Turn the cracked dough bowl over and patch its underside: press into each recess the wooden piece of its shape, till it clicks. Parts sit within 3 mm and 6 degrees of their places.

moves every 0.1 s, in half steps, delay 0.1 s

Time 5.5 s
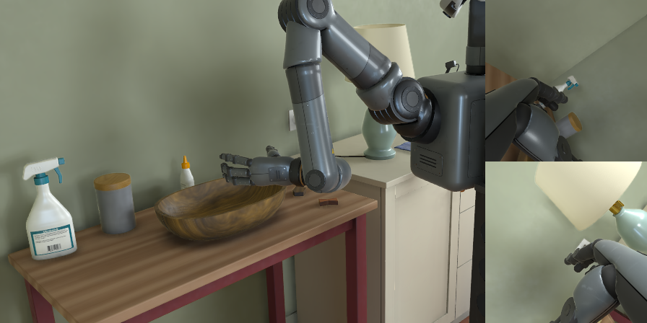C517 R605577676400500495495509599096t517487622i529606624m506607625r482607621e699641612 L496589573459496591591493541096t517513622i529394624m506393625r482393621e532509553

hold
R500496500 L500496500
R500486500e500486500 L500486500e500486500
R500474500e500472498 L500474500e498474498
R500462500e500462498 L500462500e498462498
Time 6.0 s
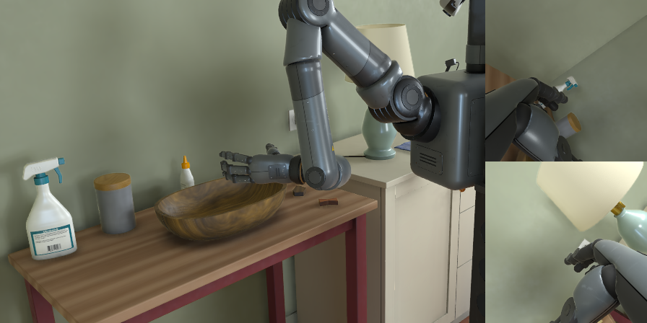C517 R605574676400500495495509599096t517487622i529606624m506607625r482607621e699638612 L496586573459496591591493541096t517513622i529394624m506393625r482393621e532506553

R500452500e498458506 L500452500e504454504
R502446500e496456510 L500446500e510446508
R502452500e498458506 L502452500e506452504
R500458500e500458502 L502458500e500458500
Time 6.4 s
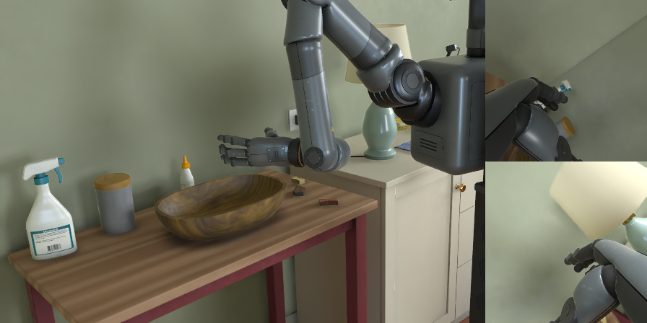C517 R605564676400501495495509599096t517487622i529606624m506607625r482607621e698629613 L496575573459496591591493541096t517513622i529394624m506393625r482393621e533495554

R498458500e500458500 L500460500e498460498
R498458500e500458498 L498458500e498458500
R500458500e502458498 L500458500e498458500
R502460500e502458496 L502458500e498460498
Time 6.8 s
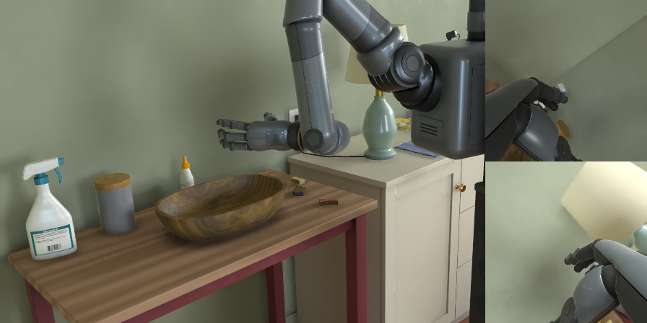C517 R605555676400500495495509599096t517487622i529606624m506607625r482607621e698620614 L496566573459496591591493541096t517513622i529394624m506393625r482393621e533486554

R502458500e500458500 L502458500e500458498
R500456500e500458502 L500456500e502458500
R500458500e500458500 L500458500e500458500
R500462500e502458496 L500460500e498462498
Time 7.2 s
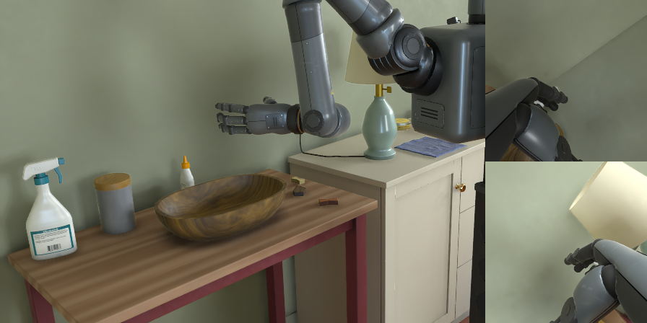C517 R605545676400501495495509599096t517487622i529606624m506607625r482607621e698610614 L496557573459496591591493541096t517513622i529394624m506393625r482393621e533477554

R500462500e502458496 L500462500e496462498
R500466500e504458492 L500466500e492466494
R500478500e505466488 L500478500e488478491
R500490498 L500490500
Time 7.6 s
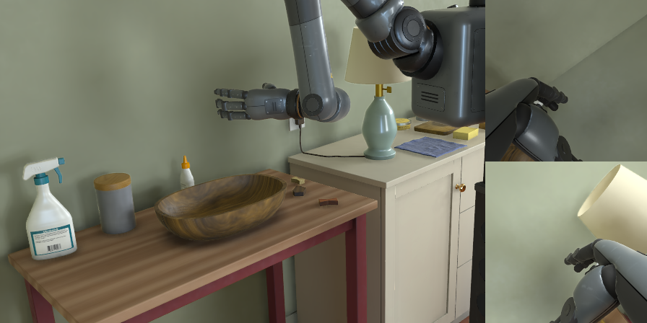C517 R605539676400501495495509599096t517487622i529606624m506607625r482607621e699602612 L496550573459496591591493541096t517513622i529394624m506393625r482393621e532470553

hold
hold
L500498500
hold
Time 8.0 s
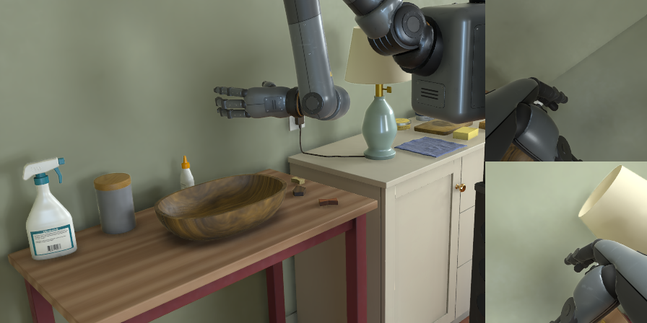C517 R605538676400501495495509599096t517487622i529606624m506607625r482607621e699602612 L496550573459496591591493541096t517513622i529394624m506393625r482393621e532470553

B500500501
B496500507
B489500519
R500498498 B482499534
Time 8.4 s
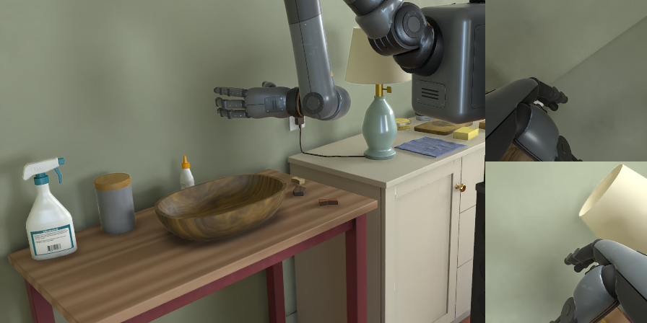C517 R604539675400501494494509599096t517487622i529606623m506607625r482607621e699602612 L496550571458496591591493542096t517513622i529394624m506393625r482393621e532470552

R500496492 L502498490 B475499548
B468498558
R500498494 L502500492 B463498566
B461497572
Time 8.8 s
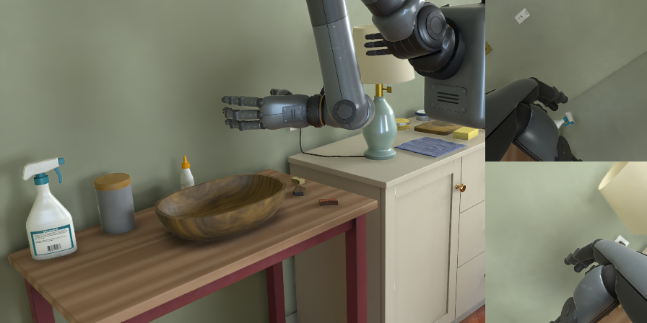C517 R591538655403501477477509597096t517487622i529606623m506607625r482607621e695602609 L503550533443496582582493557096t517513622i529394624m506393625r482393621e542470520

B459497575
L502498500 B458497575
B459497572
B462497568
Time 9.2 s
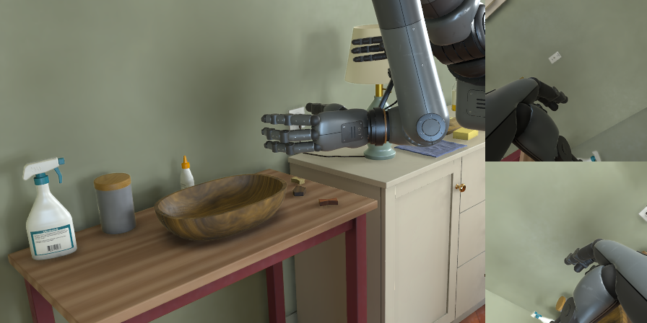C517 R581538626410501455456509589096t517487622i529606623m506607625r482607621e692602605 L522550488426496567567493574096t517513622i529394623m506393625r482393621e563470484

B466498561
B471498550
L498498506 B477499539
L496498506 B485499527
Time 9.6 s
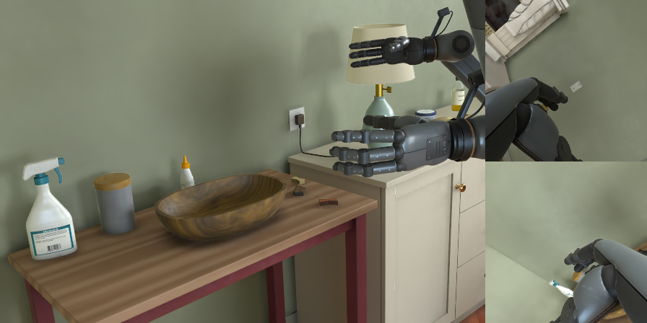C517 R578538604419500442442509581096t517487622i529606623m506607625r482607621e691602602 L542550458416496554554493584096t517513622i529394623m506393625r482393621e582470462

L496500506 B493499514
R498502506 L494500508 B501499508
B512500513
B525500526
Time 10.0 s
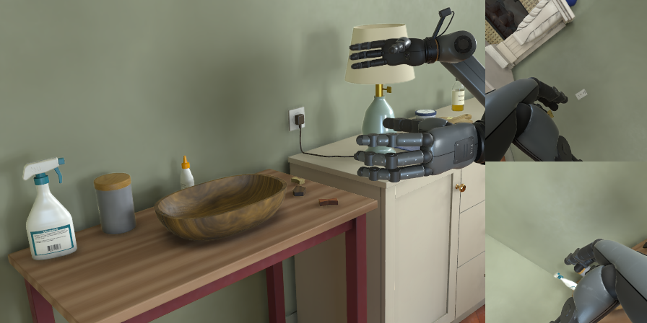C517 R576538602421500439440509579096t517487622i529606623m506607625r482607621e689602603 L544549455414496551552493585096t517513622i529394623m506393625r482393621e585470460

L496502502 B538501541
B548502552
B555503560
R492502500 L496502500 B561504564
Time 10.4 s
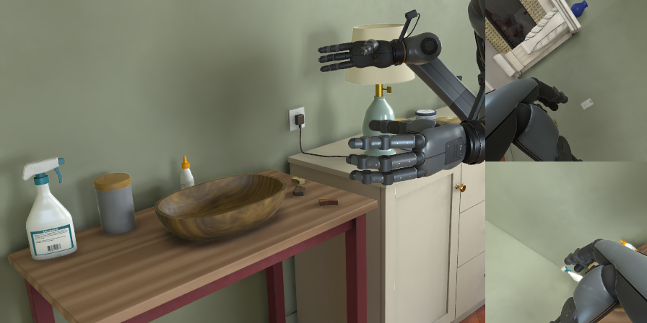C517 R554538600428500431431509572096t517487622i529606623m506607625r482607621e671602611 L539549451409496541542493591096t517513622i529394623m506393625r482393621e580470459

B564504566
L500500498 B565504566
R498500498 B563504563
B559504559
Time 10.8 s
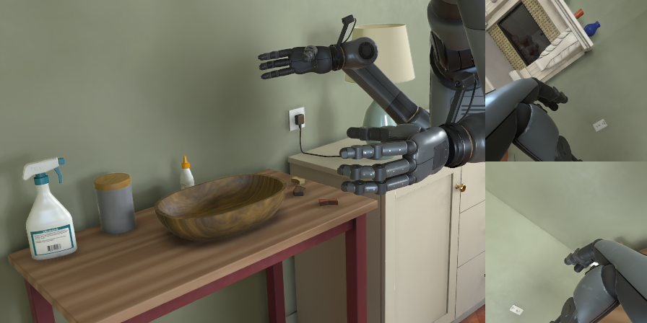C517 R514538589444500417417509555096t517487622i529606623m506607625r482607621e621602626 L532550440402496521521493597096t517513622i529394623m506393625r482393621e569470457

B552503552
B542503542
B531502530
R510496500 L506498500 B520501517
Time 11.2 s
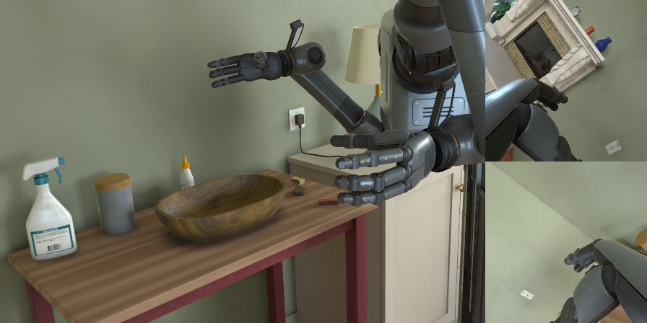C517 R490539577457501410410509543096t517487622i529606623m506607625r482607621e592602629 L528550432400496507508493599096t517513622i529394623m506393625r482393621e563470454

R510496504 B508501504
L504498502
R506498502
hold
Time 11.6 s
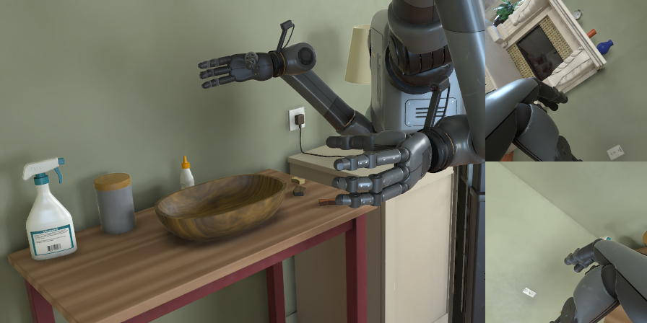C517 R489538577457500410410509543096t517487622i529606623m506607625r482607621e589602629 L528550432400496507507493600096t517513622i529394623m506393625r482393621e562470454

hold
hold
hold
hold
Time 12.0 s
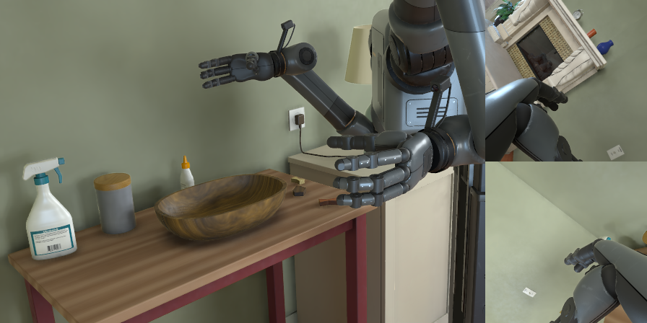C517 R488538577457501410410509543096t517487622i529606623m506607625r482607621e589602629 L527550432400496507507493600096t517513622i529394623m506393625r482393621e562470454

R502500502
R498504506498502496500t500506502i499494501m500494500r501494500
R495508514495506488500t500511502i499489501m500488500r501488500
R493512524491510482500t500512501i499489501m500488500r501488500
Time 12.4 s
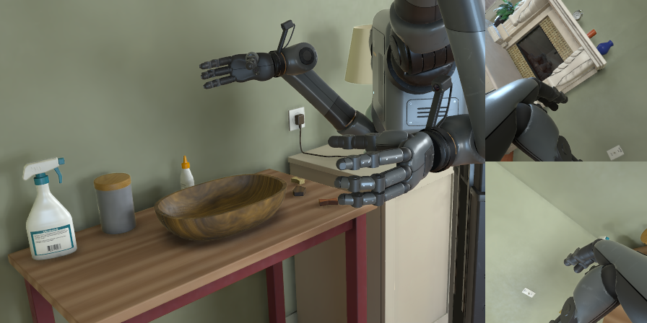C517 R488539578455501411411513544091t517493624i528599625m506601625r483600621e589602629 L527550432400496507507493600096t517513622i529394623m506393625r482393621e562470454

R491516532489512475500t500512500i499488500m500488500r501489500
R488520535487514471500t500509500i500495500m500495500r500495500e485496511
R486520539487516469500t500504500i500496500m500495500r500495500e481494521
R486522541487518467500t500504500m500498500
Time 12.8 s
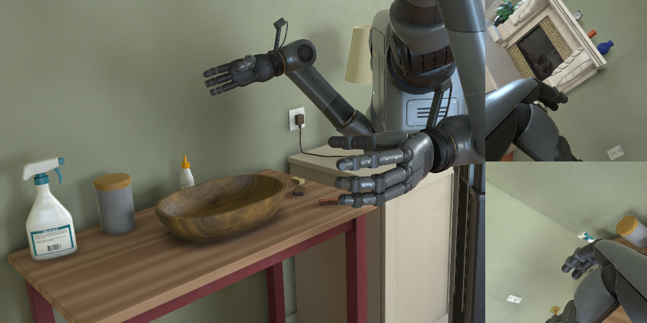C517 R486543586447502415421535551068t517505624i527589625m506590625r484590621e587602630 L528550432400496507507493600096t517513622i529394623m506393625r482393621e562470454

R486522541487518467500t500510500i500494500m500496500
R486520539485516467500t500501500i500499500m500499500r500499500
R486520539485516467500t500508500i500495500m500496500
R484520539487516467500t500495500i500502500m500499500
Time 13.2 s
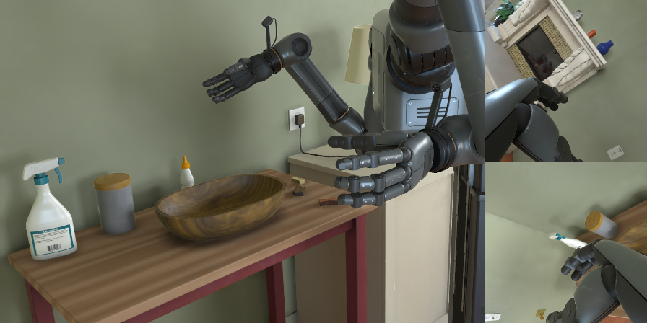C517 R482548595437508422439558555059t517511624i527585625m506587625r484588621e581601629 L528550432400496507507493600096t517513622i529394623m506393625r482393621e562470454

R484520539487516467500m500501500
R484522539487516467500m500501500e465484526
R486522541487516467500m500501500e472476551
R486520541485516467500e473468565
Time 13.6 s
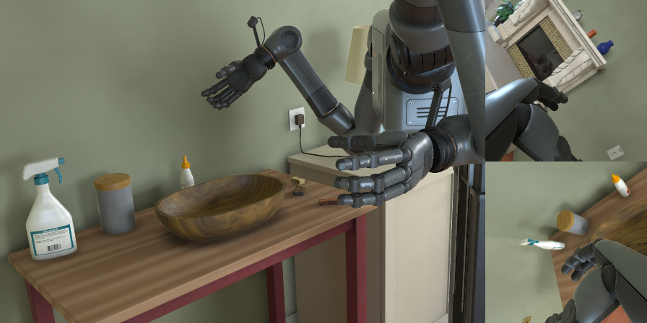C517 R479552603432515428459573554064t517507624i527587625m506587625r484588621e575599632 L527550432400496507507493600096t517513622i529394623m506393625r482393621e562470454

R486520541485516469500e475464567
R484520541487516469500e479460565
R484520539487516467500e479456561
R484520539487516467500e481452557
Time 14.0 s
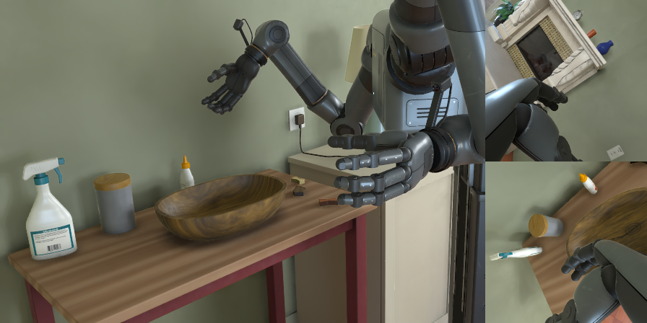C517 R476558613428525436488587548065t517506624i527587625m506587625r484588621e569589649 L528550432400496507507493600096t517513622i529394623m506393625r482393621e562470454

R484522539485518467500e485452555
R484522539485518469500e490452552
R486522539487518469500e490452546
R486524539487520469500e492452542
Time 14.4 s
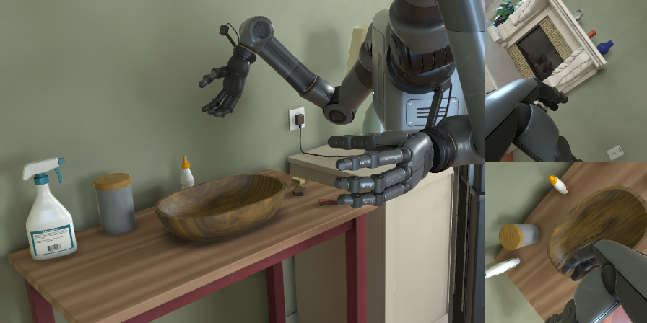C517 R473562621427535442511591540065t517506624i527587625m506587625r484588621e567582658 L527550432400496507507493600096t517513622i529394623m506393625r482393621e562470454

R486526537487522471500e494452540
R486528535487522471500e494452536
R486528533489524471500e493452532
R486530533489526473500e491460522
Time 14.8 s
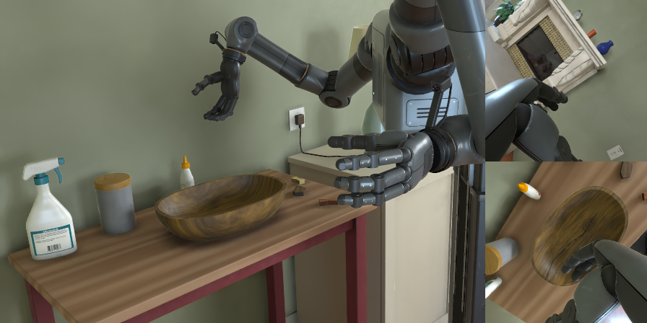C517 R470569630427547451540588525065t517506624i527587625m506587625r484588621e565569668 L528550432400496507507493600096t517513622i529394623m506393625r482393621e562470454

R486530533489526475500e488476509
R487532531491526476500e488476507
R487534529491528476500e486476507
R489536528493530478500e484488499
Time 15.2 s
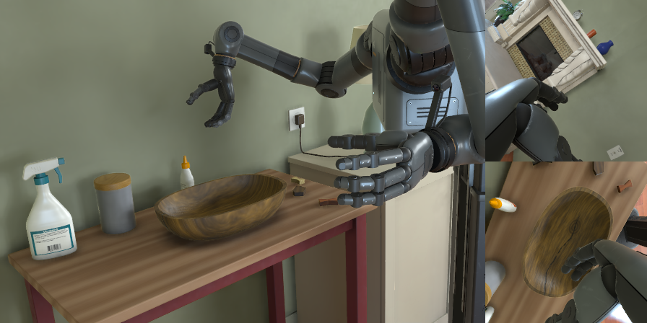C517 R467576638427558462559580508065t517506624i527587625m506587625r484588621e563563670 L528550432400496507507493600096t517513622i529394623m506393625r482393621e562470454

R489536526493530478500
R489536524495532480500
R491540522497532480500e484494495
R491540520497534482500e486486501
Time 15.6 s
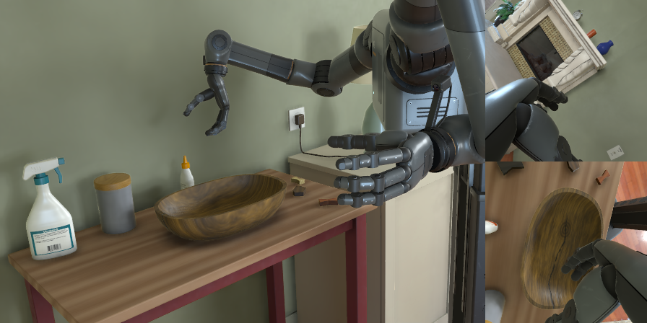C517 R465584643430566475570571492065t517506624i527587625m506587625r484588621e560563668 L527550432400496507507493600096t517513622i529394623m506393625r482393621e562470454

R491540520499534482500
R491540518501534484500
R491542514501536484500
R493542512503536484500
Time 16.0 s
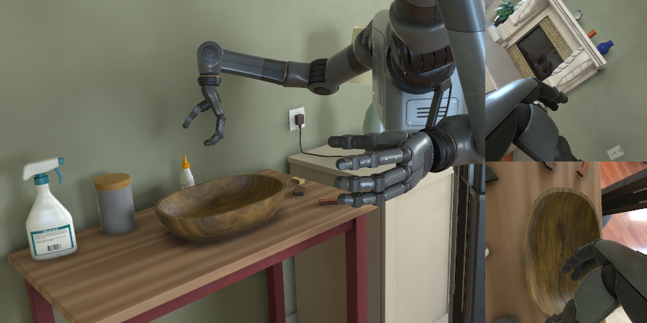C517 R463594648435576494574560470065t517506624i527587625m506587625r484588621e556562667 L528550432400496507507493600096t517513622i529394623m506393625r482393621e562470454

R494542510505536486500
R494544508507536488500
R494544506507536488500
R494544506507536488500
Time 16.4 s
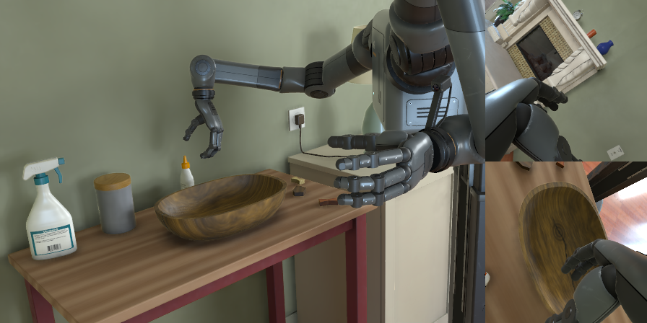C517 R462604650444582514569555453065t517506624i527587625m506587625r484588621e552564664 L528550432400496507507493600096t517513622i529394623m506393625r482393621e562470454

R496546504509536488500
R496544504508534490500
R494544504508534490500
R494542504508534490500
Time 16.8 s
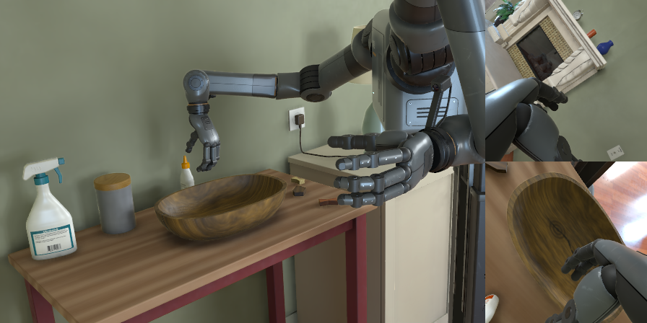C517 R461613652455584530561553441065t517506624i527587625m506587625r484588621e549565661 L527550432400496507507493600096t517513622i529394623m506393625r482393621e562470454

R496538502508530490500
R496526502506522494500
R498518502504514496500
R500508502
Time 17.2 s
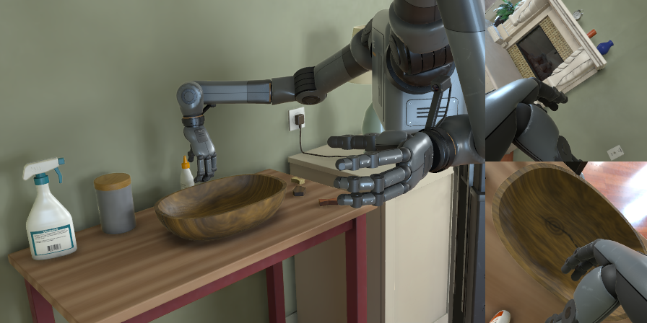C517 R461620653468585543551553432065t517506624i527587625m506587625r484588621e545566657 L527550432400496507507493600096t517513622i529394623m506393625r482393621e562470454

R500502500500502500500
hold
hold
R502514504t500504500i500496500m500495500r500495500e502510494
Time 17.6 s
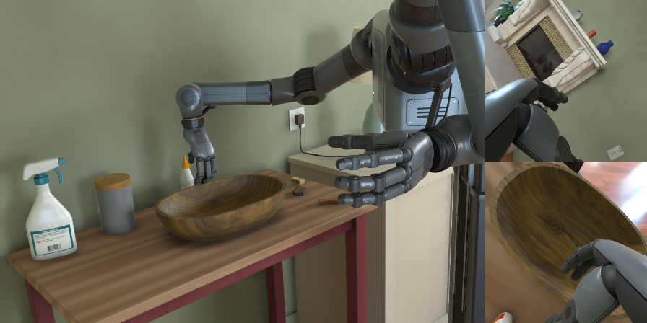C517 R461621653469585543550553431065t517506624i527587625m506587625r484588621e544566656 L528550432400496507507493600096t517513622i529394623m506393625r482393621e562470454

R504530506t500509500
R506548508500502500500t500503500i500496500m500495500r500495500
R506556508t500504500i499494500m500495500r500495500
R506556504t500503500i500495500m500495500r500495500
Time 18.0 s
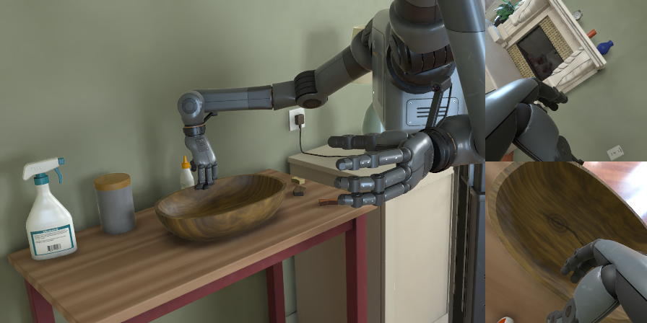C517 R462630655469585543549553431054t517512624i527582625m506581625r484582621e545569655 L528550432400496507507493600096t517513622i529394623m506393625r482393621e562470454

R504546500i500495500m500495500r500495500
R502536498t500503500i500495500m500496500r500495500
R502528498t500504500m500497500
R502516498t500504500
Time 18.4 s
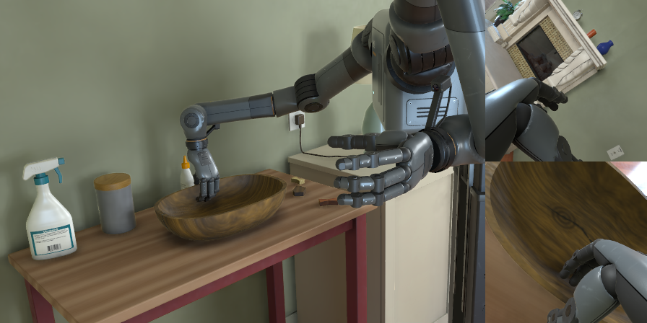C517 R462638654469585543549553431043t517516624i526576625m506576625r485576621e545571653 L527550432400496507507493600096t517513622i529394623m506393625r482393621e562470454

Rt500506499i500496499m500498499
Rt500501500i500499500m500499500
Rt500502500i500497500m500497500r500497500
Rt500504500i500496500m500496500r500495500
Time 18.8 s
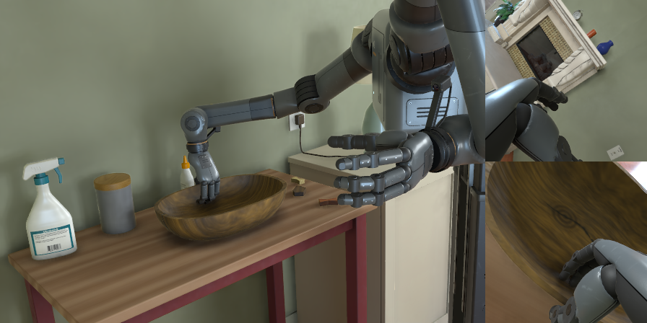C517 R462639654469585543549553431038t517519624i526573625m506574624r485575621e546571653 L528550432400496507507493600096t517513622i529394623m506393625r482393621e562470454

Rt500505500i500495500m500495500r500495500
Rt500505500i500495500m500495500r500495500
Rt500504500i500495500m500496500r500495500
Rt500505500i500495500m500495500r500495500
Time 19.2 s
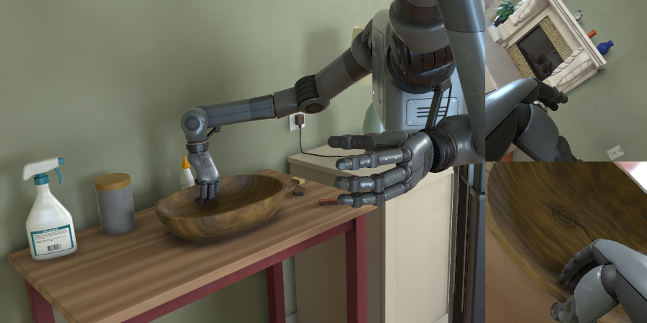C517 R462639654469585543549553431026t517525624i525567625m506567624r486568621e546571653 L527550432400496507507493600096t517513622i529394623m506393625r482393621e562470454

Rt500499500i500495500m500495500r500495500
Rt500501500i500499500m500499500r500495500
Rt501516496i499493498m500496498
Rt501513497i500495498m500498498
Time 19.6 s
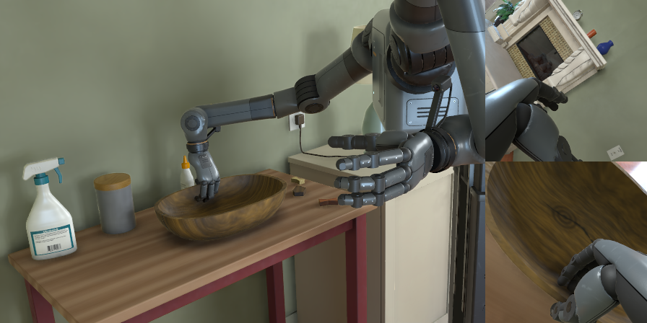C517 R462639654469585543550553431024t517525624i525564625m506566625r486562621e546571653 L528550432400496507507493600096t517513622i529394623m506393625r482393621e562470454

Rt501513497i499493498m500496499r500498499
R500496500i499491497m500496499r500497499
R500490500t501513497
Rt501514497m500496499
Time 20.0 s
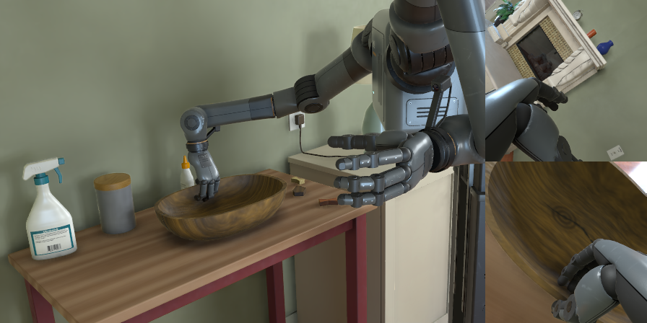C517 R462638654470585542550552431021t517527623i525564624m506565624r486561621e545571653 L527550432400496507507493600096t517513622i529394623m506393625r482393621e562470454

Rt501515496i499491498m500496499
hold
Rt501516495i499490497m500495498r500497499
Rt501517495
Rt501518494i499489496
Rt501519494m500496499
